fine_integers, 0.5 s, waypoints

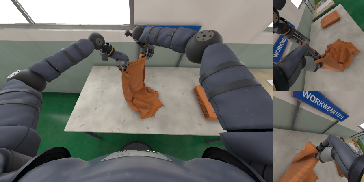R 725 -65 380, 0 0 -100, 79 -61 0, 2, tips 17 34 125, 21 51 126, 4 51 125, -13 48 122, -28 49 109. L 582 85 379, 0 0 -100, -31 95 -1, 0, tips 15 -35 124, 22 -49 125, 3 -49 127, -13 -49 123, -28 -90 109. Base. Head 0 55. Camera 122 1 792, 57 0 -82, 0 -100 0
72502,-6461,37963,28124,13887,15,191,1678,3418,12521,2074,5136,12595,447,5082,12548,-1279,4751,12206,-2807,4935,10946,58231,8467,37888,-4944,30999,-82,0,1476,-3460,12434,2239,-4928,12538,347,-4920,12655,-1297,-4885,12256,-2779,-9032,10885,0,0,0,10,9608

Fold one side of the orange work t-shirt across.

73301,-5860,36763,28094,13932,58,0,1723,5479,11804,1949,3970,12121,475,4492,12247,-1275,4778,12158,-2799,4931,10946,59030,9068,36688,-4989,30982,-53,0,1717,-5266,11809,1962,-3944,12164,459,-4225,12325,-1253,-4712,12146,-2734,-9032,10895,1,1,7,-8,9605
